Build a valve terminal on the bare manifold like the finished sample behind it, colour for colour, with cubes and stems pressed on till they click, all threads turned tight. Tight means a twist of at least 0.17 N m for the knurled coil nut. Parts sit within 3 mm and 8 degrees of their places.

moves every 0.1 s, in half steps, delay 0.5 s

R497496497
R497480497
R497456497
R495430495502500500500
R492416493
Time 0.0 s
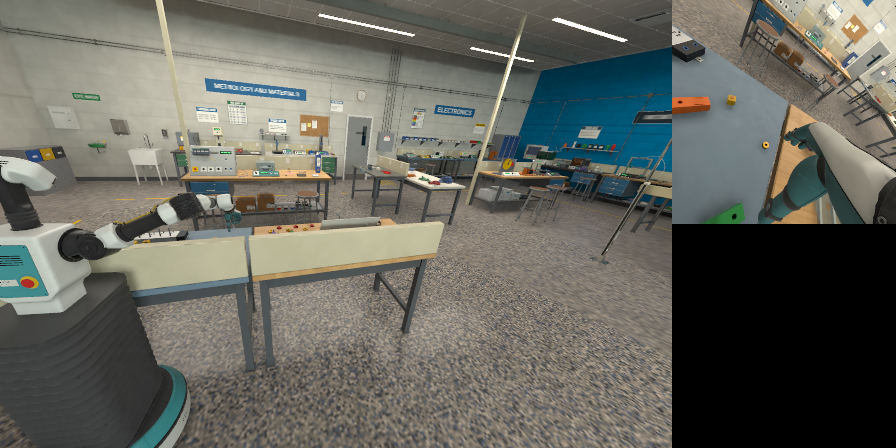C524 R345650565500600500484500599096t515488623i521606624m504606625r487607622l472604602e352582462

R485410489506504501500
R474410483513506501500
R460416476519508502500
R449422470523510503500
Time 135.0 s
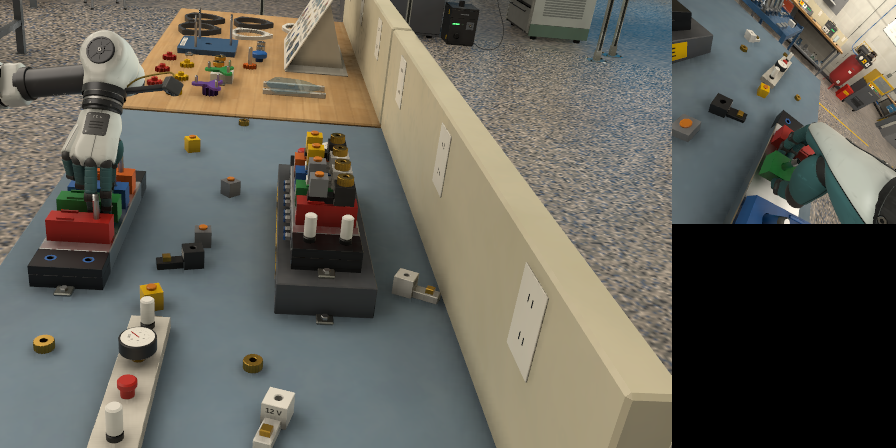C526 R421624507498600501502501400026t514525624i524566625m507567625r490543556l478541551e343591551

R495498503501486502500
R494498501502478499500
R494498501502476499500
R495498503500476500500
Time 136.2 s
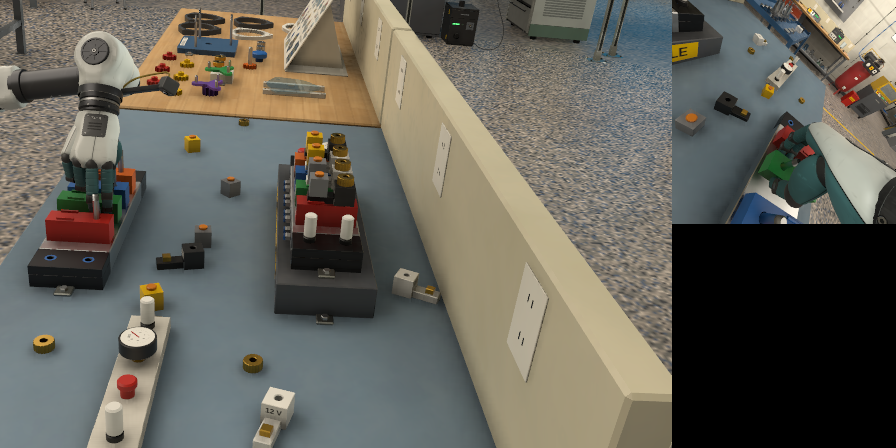C526 R420624507498600501508501400026t516525624i524566625m507566624r490543556l478541551e342593550

R496488502
R496482502
hold
hold
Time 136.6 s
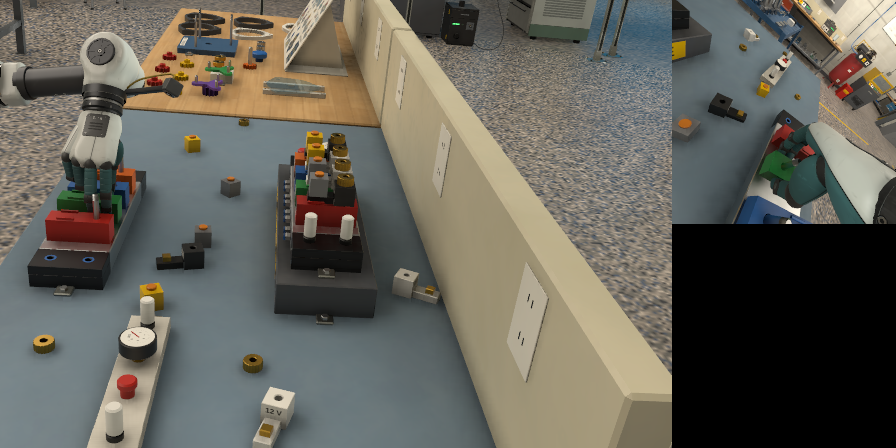C526 R421624507498600501502501400026t515525624i524566625m507567624r490543556l478541551e344590551

hold
R496494502
hold
hold
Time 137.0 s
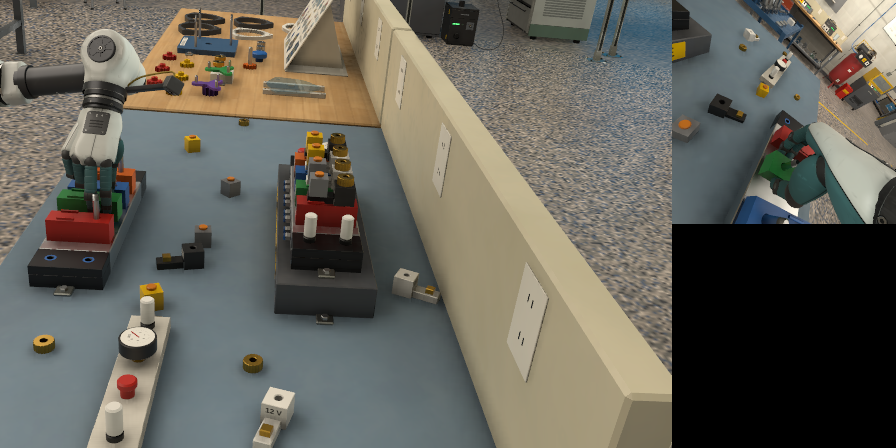C526 R421623507497600501502501400026t515525624i524566625m507567625r490543556l478541551e344590551

R496496502500512500500
R496500502500520500500
R497500504500512500500
R496500502500498500500
R496498502500488500500t502529490
R496498502500484500500
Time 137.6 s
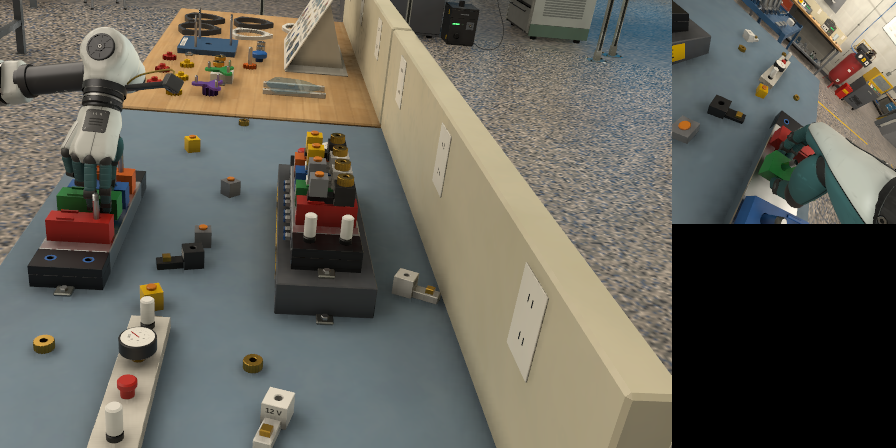C526 R421622507498600501502501400026t515525624i524566625m507567625r490543556l478541551e344590551

R496498502500482500500
R496498502500480500500
R496498502500480500500
R496496502500480500500
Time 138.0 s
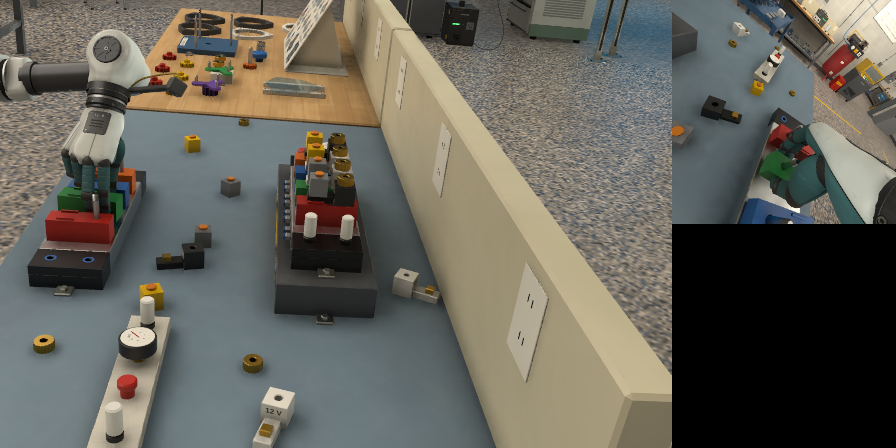C526 R421623507498600501494501400026t515525624i524566625m507567625r490543556l478541551e345588553

R496496502500482500500
R496494502500484500500
R497496504500500500500
R499496503500518500500t498529490m499489496
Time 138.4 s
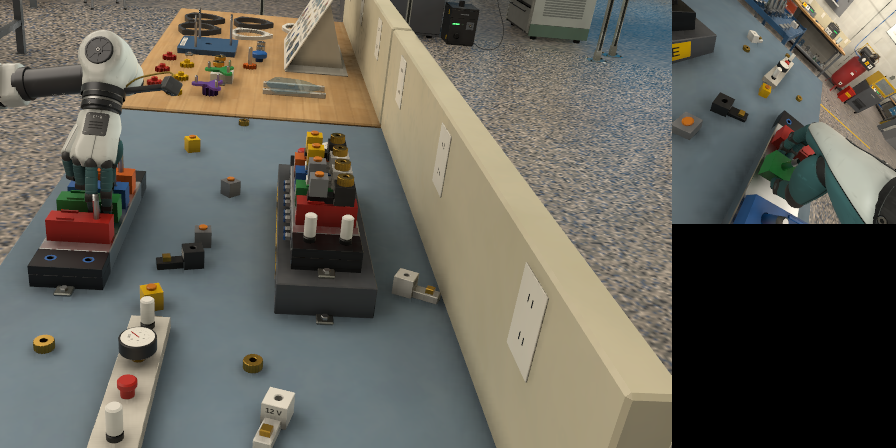C526 R421624507497600501507501400026t515525624i524566625m507567625r490543556l478541551e342592551

R499496503502528499500
R496496502500530500500
R496496502500528500500
R495498503500524500500m500486494
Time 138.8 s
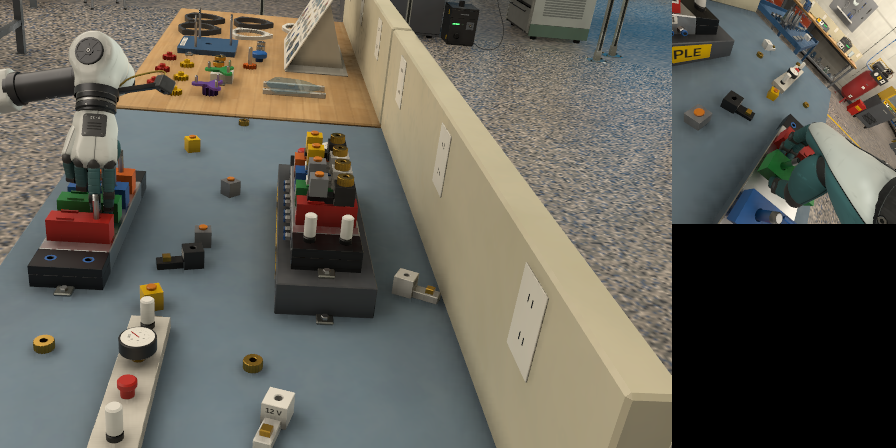C526 R420624507497600501519501402026t518525624i523567625m506565625r490543556l478541551e340595548

R495498503500508500500
R495500503500492500500
R494500501500482500500
R494502501500480500500
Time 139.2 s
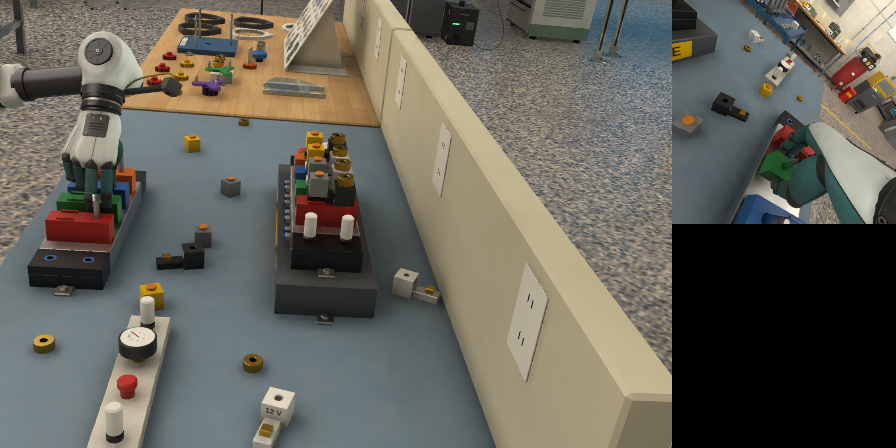C526 R421624507497600501503501400026t514526624i523566625m506567625r490543556l478541551e343591551

R496502502500486500500
R496500502
R496500502
hold
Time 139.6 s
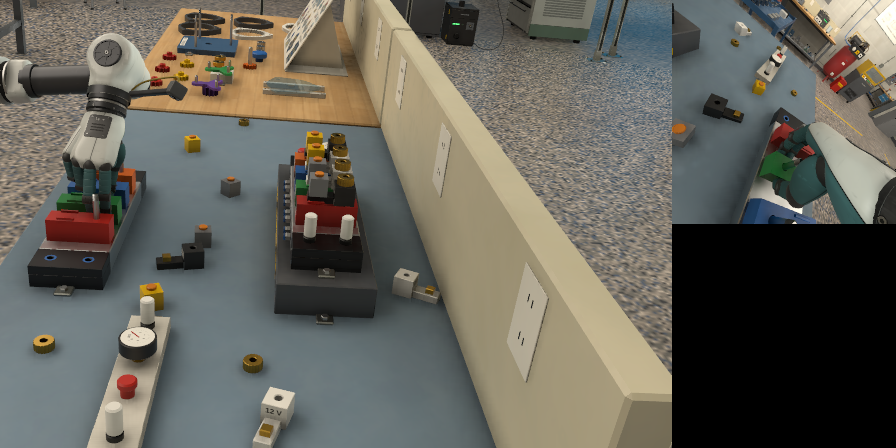C526 R421624507497600501495501400026t511526624i524566625m507568625r490543556l478541551e345589553

hold
Rt501515496i499492498m500493498
Rt500499500i500499500m500499500
Rt500498500i500502500m500502500
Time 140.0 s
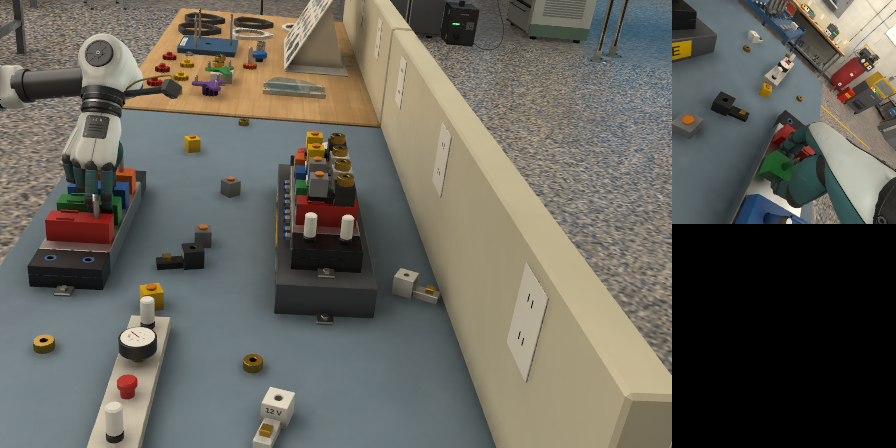C526 R421625507498600500506500400026t514525624i523566625m506567625r490543556l478541551e343592551

Rt500496500i500504500m500504500
Rt500496500i500506500m500506500r500499502l500499501
Rt500497500m500507500r500497503l500498505
Rt500499500i500502500m500507500r500498506l500499504
R496500497m500507500r500499504
R496486497t501501500m501508500l501499504
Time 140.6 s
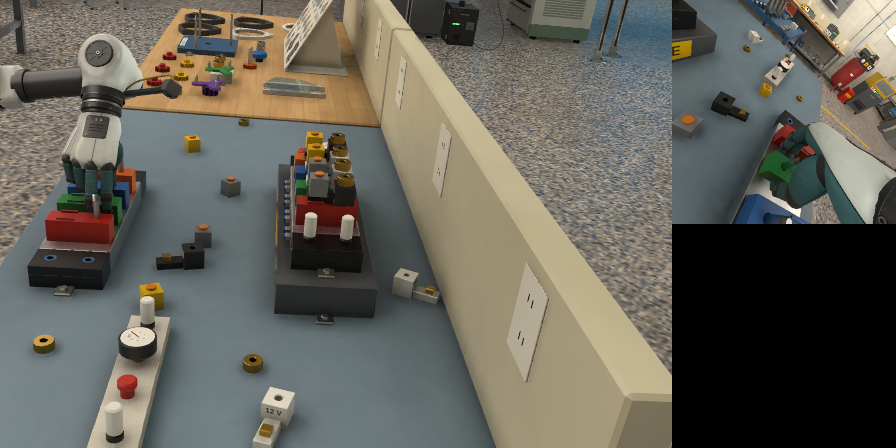C526 R421625507498600500506500400030t514523624i524568626m506567625r490543556l478541551e343592551

R496458495m501508501r500500502l501499504
R496428495m501508501r500500502
R497410499m500503501r500500502
R499412521m500498500r500500502l500500501
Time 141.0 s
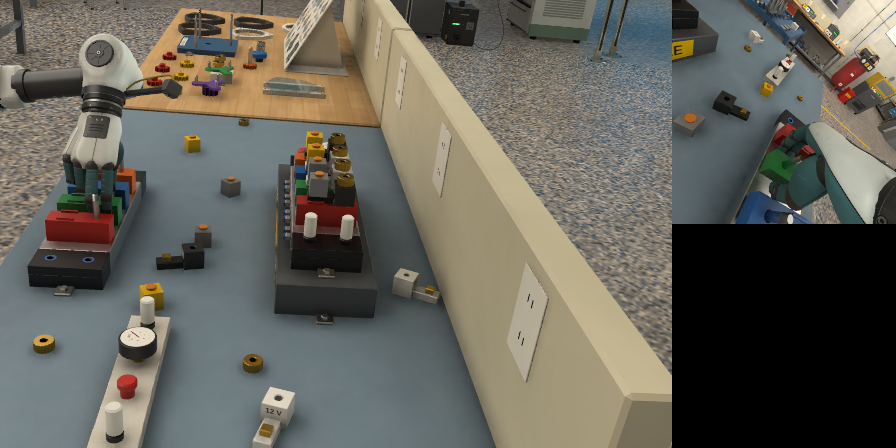C526 R421625508498600500506500400037t514520624i524573626m506570625r490540560l478540555e343592551

R505422551500496500500m500495500r500500502
R509452582499492498500r500500502
R513480600499490498500
R512508606499490498500
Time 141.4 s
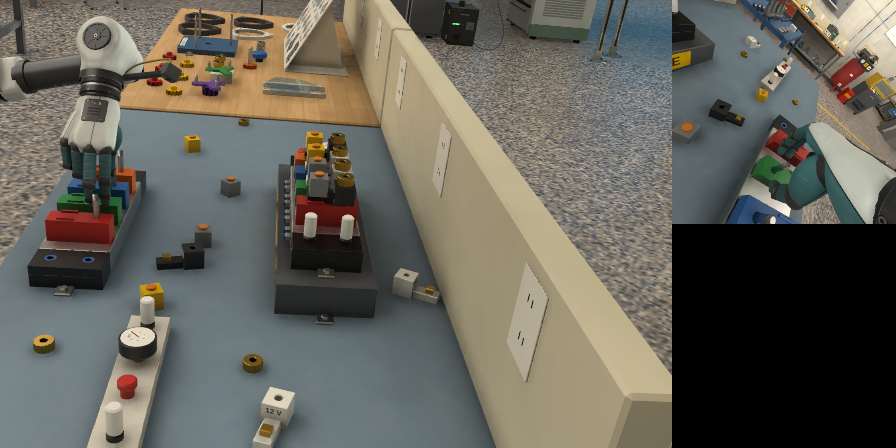C526 R420618507498600501506501400039t515521624i524573626m507577625r490540563l479539558e343590550

R513526607499490498500
R513542603499490498500
R514548596501492497500
R510546580502492499500
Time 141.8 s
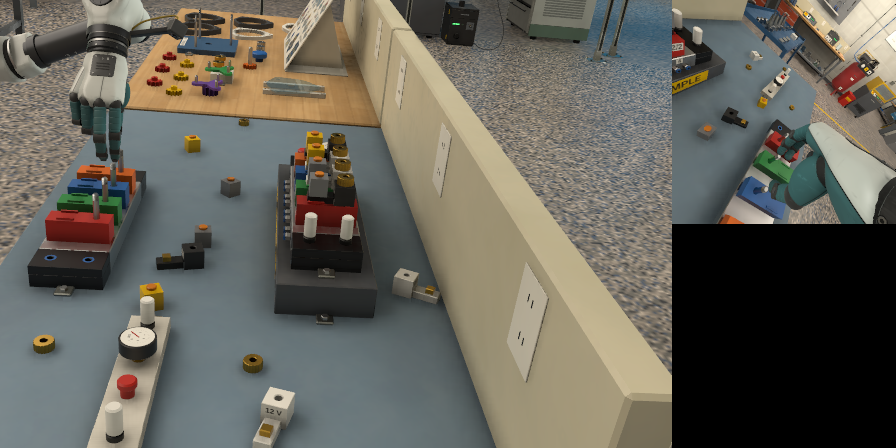C526 R422603518499600500509500400037t515521624i524573626m507573625r490540566l478539559e347586556

R505534560500494500500
R502520537
R499508516
hold
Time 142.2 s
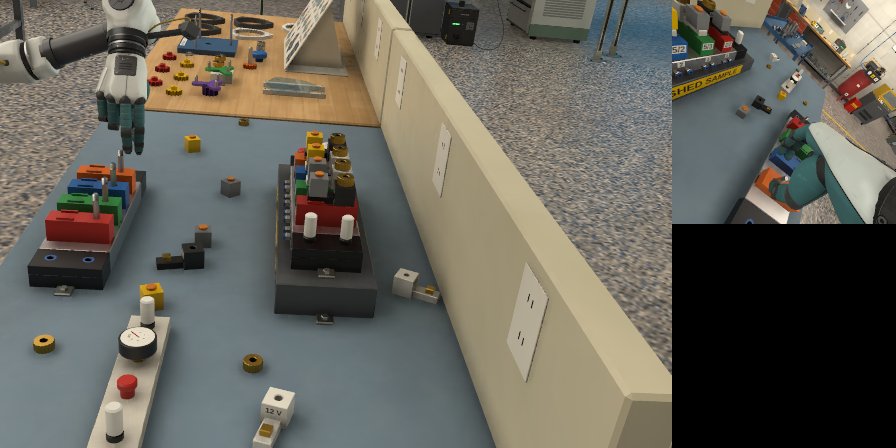C526 R425610540500600500516500401037t515521624i524573626m507573625r490540566l478539559e346590569

hold
hold
hold
B504495506
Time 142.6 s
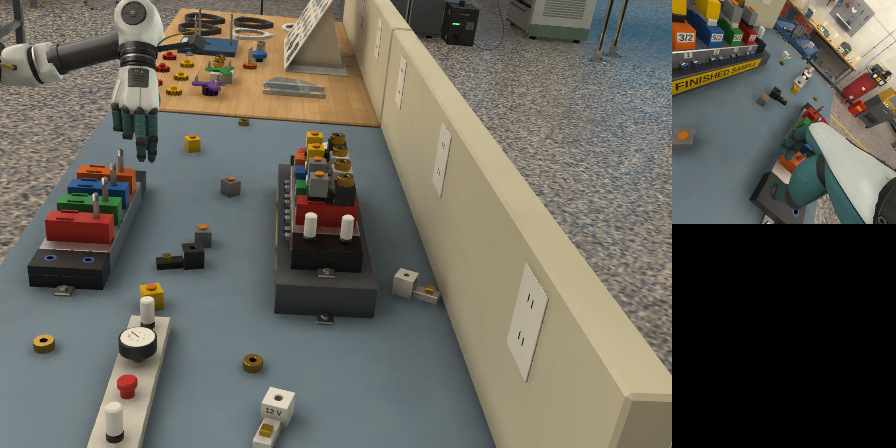C526 R427617551500600500520500402037t515521624i524573626m507573625r490540566l478539559e345593577

B512488516
B520479527
R508504498500500500500 B528471536
R506502499 B535464545
B540459552
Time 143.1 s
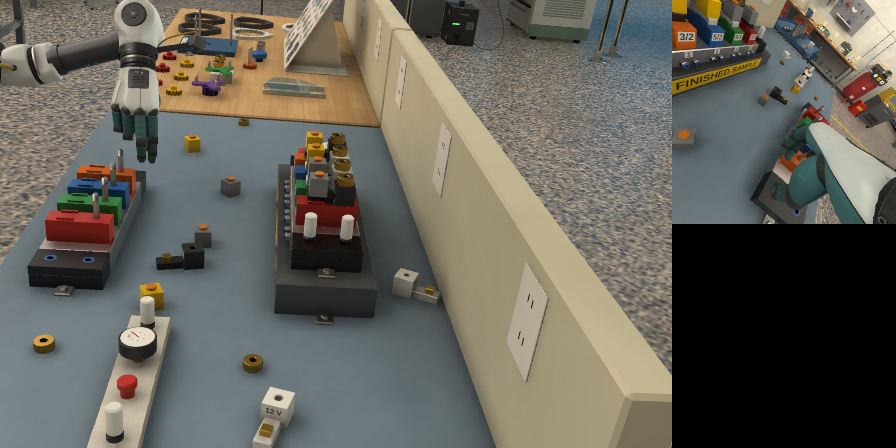C526 R427617551500600500520500402037t515521624i524573626m507573625r490540566l478539559e345593577

B544456556
B547454560
B547455560
B544457557
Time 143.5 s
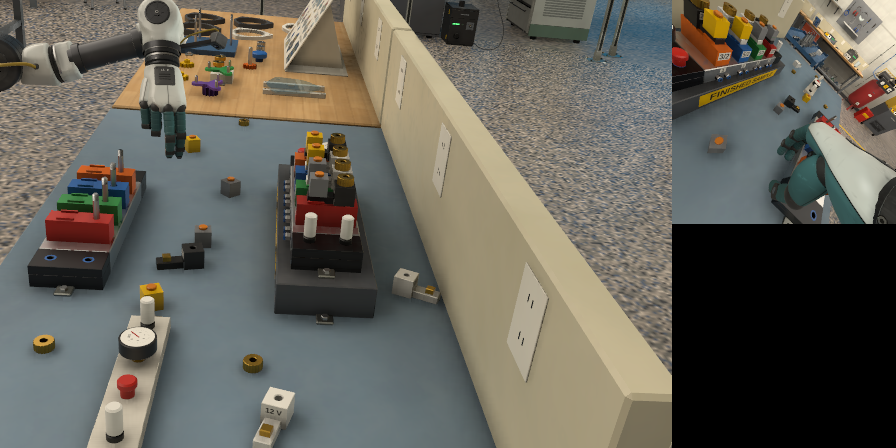C526 R440617558500600500527500404037t515521624i524573626m507573625r490540566l478539559e357593578

B541460553
B537463548
B529470539
B522476530
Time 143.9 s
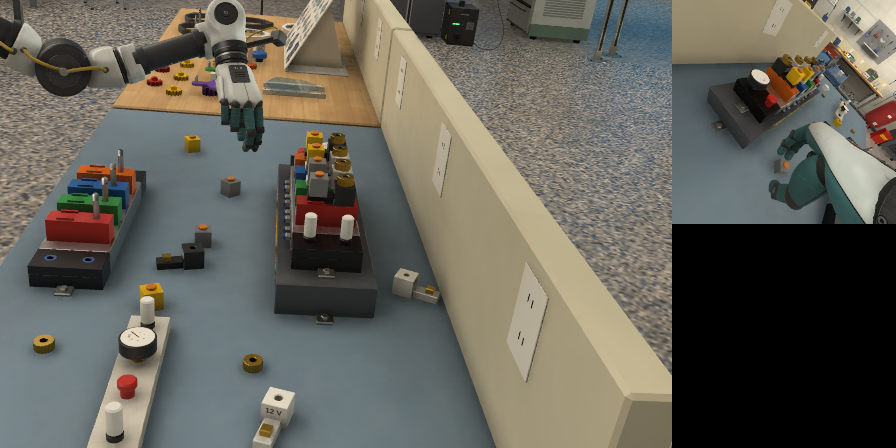C526 R471617578500600500543500410037t515521624i524573626m507573625r490540566l478539559e386593584

B515485520
B507493509
hold
hold
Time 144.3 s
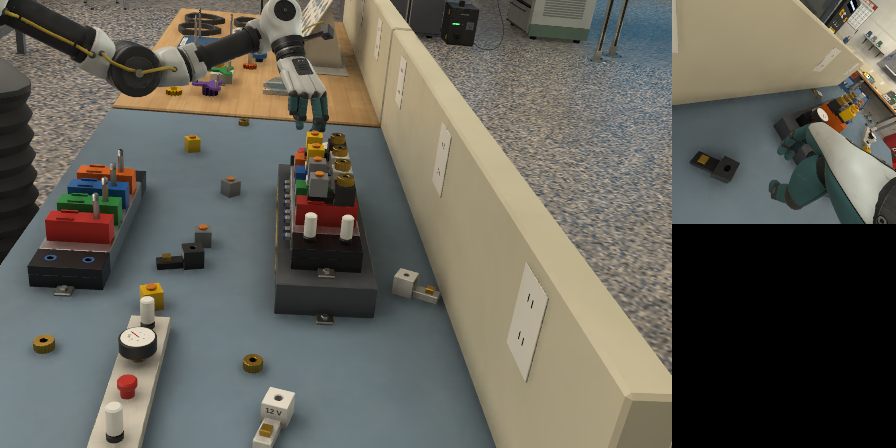C526 R497618603500600500557500418037t515521624i524573626m507573625r490540566l478539559e411593594

hold
hold
hold
hold
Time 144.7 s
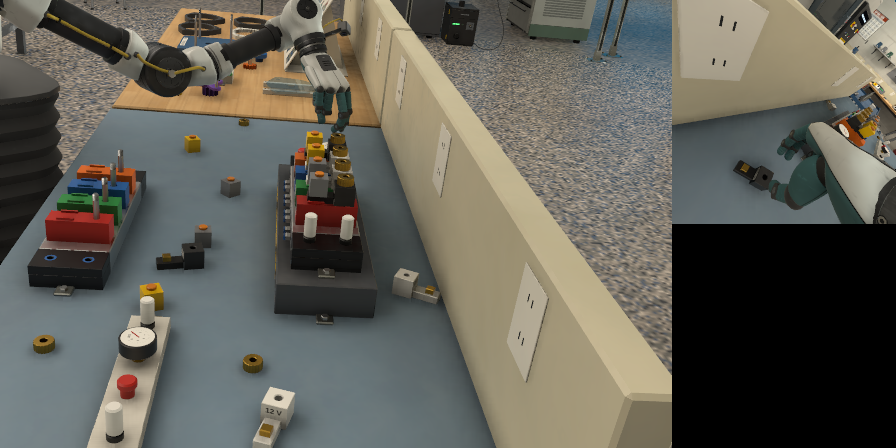C526 R507618614500600500562500421037t515521624i524573626m507573625r490540566l478539559e421594599

hold
hold
hold
hold
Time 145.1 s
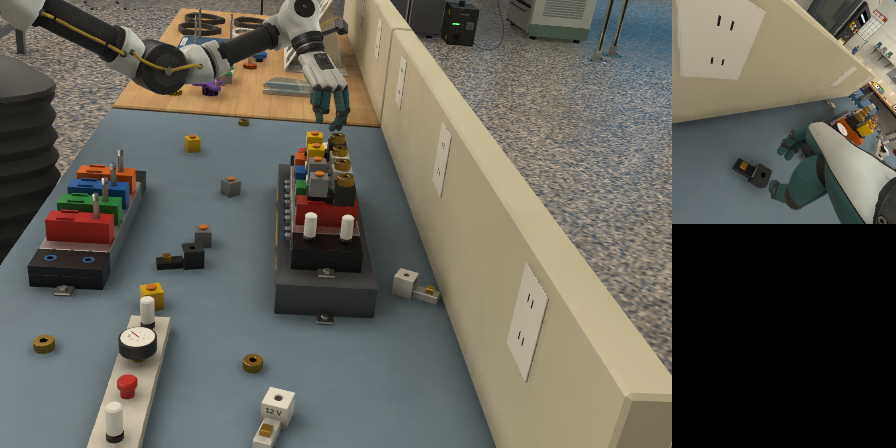C526 R505617613500600500562500421037t515521624i524573626m507573625r490540566l478539559e421593599

hold
hold
hold
R496518500t500494501i500505500m500505500
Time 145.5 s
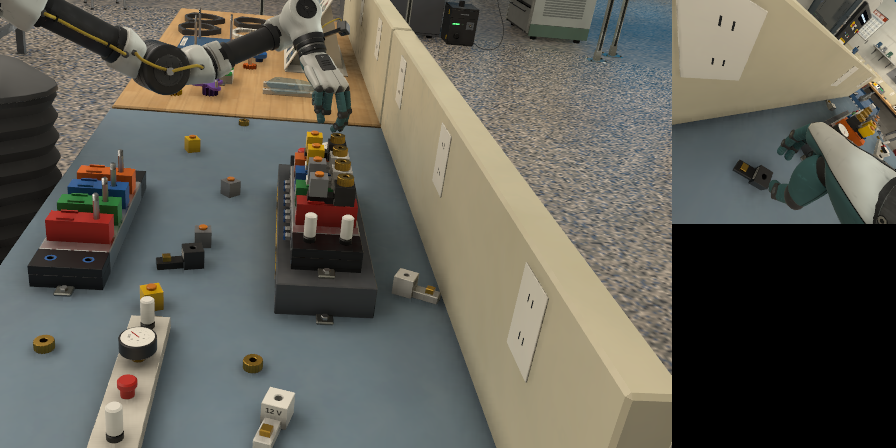C526 R506617613500600500562500421037t515521624i524573626m507573625r490540566l478539559e421593599

R495544498500498500500
R493562499t500496500
R496560500500498500500
R496552500
R496540500
R496522500
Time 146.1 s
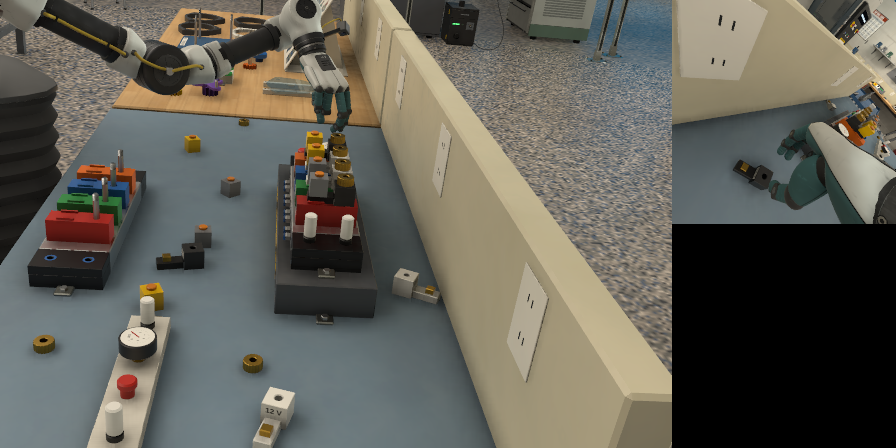C526 R506618613500600500562500421040t515520624i524574626m507574626r490540566l478539559e421593599

hold
hold
hold
hold
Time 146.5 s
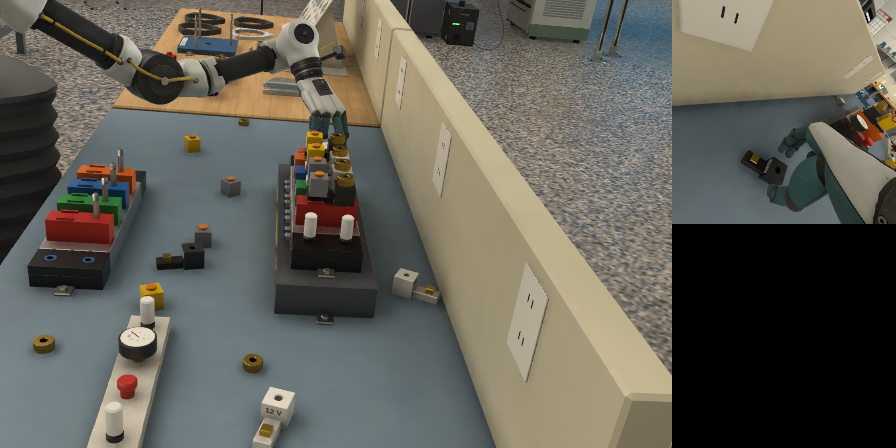C526 R505631613500600500563500422047t515516624i524578626m507578626r490540566l478539559e418598597

hold
hold
R499494498
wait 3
Rt500506500i500494500m500495500
hold
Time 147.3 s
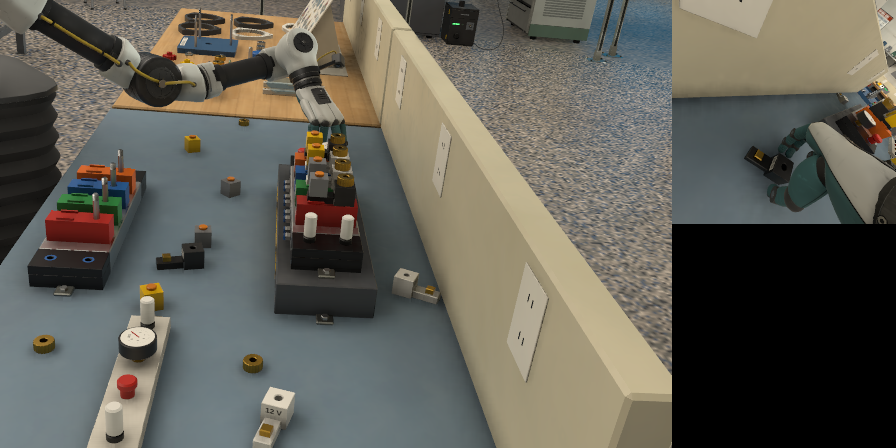C526 R505635613500600500563500422047t515516624i524578626m507578625r490540566l478539559e418599597

Rt500506500i500494500m500495500
Rt500504500i500494500m500494500
Rt500504500i500494500m500495500
Rt500504500i500494500m500494500
Rt500504500i500494500m500494500
Rt500499500i500498500m500494500
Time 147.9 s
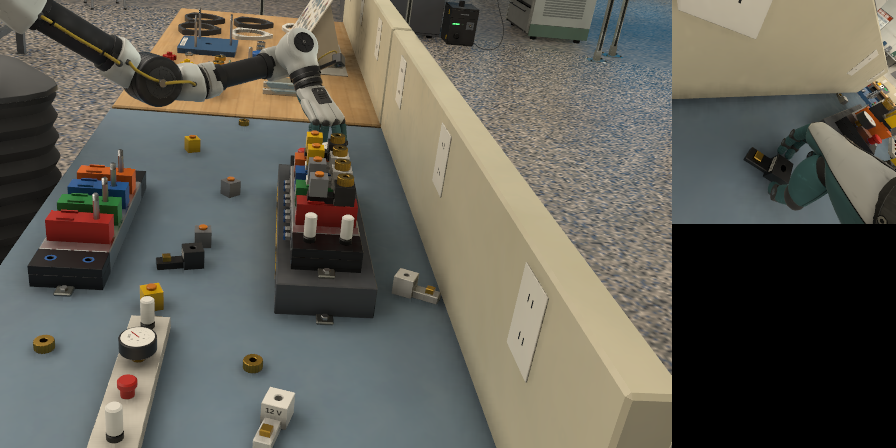C526 R506634613500600500563500422039t515520624i524574626m507574626r490540566l478539559e418599597

Rt500507499i499496499m499498499
Rt501519495i499492497m499494497r500500497l501501498
Rt503530491i498487496m499490495
Rt503530489i498486495m499488494r500500497l501501497
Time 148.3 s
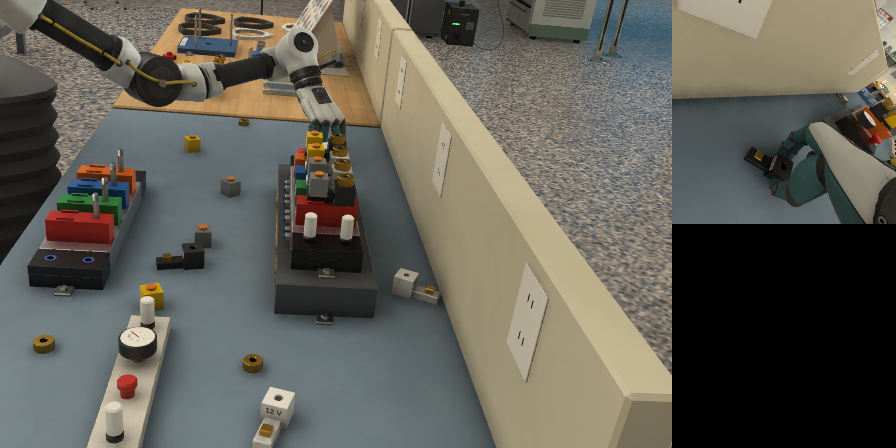C526 R506634613500600500563500422029t515524624i524567626m507569626r490540566l478539559e418599597

Ri498484495m499486494r500500497
Rt503529490r500500497l500500498
Rr500500497l500500498
Rr500500497l500500498
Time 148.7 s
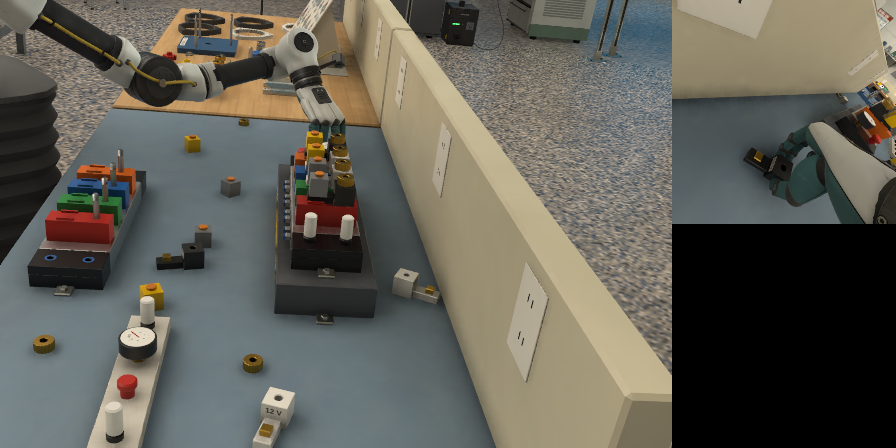C526 R506634613500600500563500422026t515524625i524565626m506566626r490540565l478539559e418599597

hold
R496492502r500501498l500501498
R496472502
R497444499
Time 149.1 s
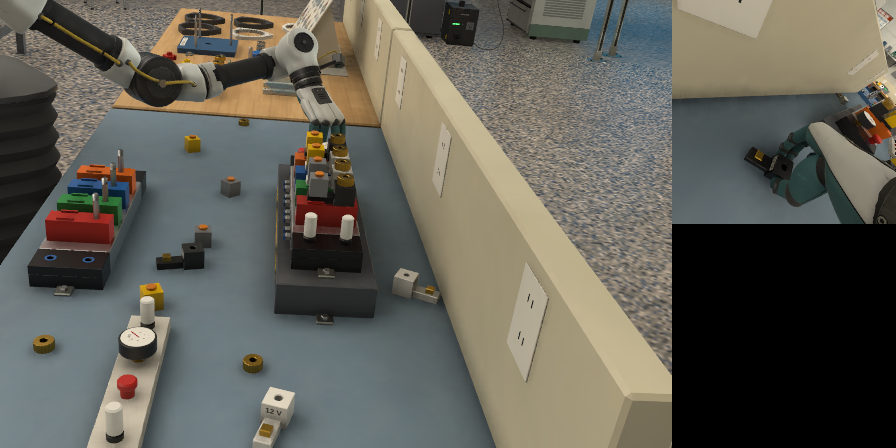C526 R506635613500600500563500422024t515526624i524565626m506565625r490540561l479540556e418599597

R497418499r500501498l500501498
R497404499
R497396499
R497402499r499502499
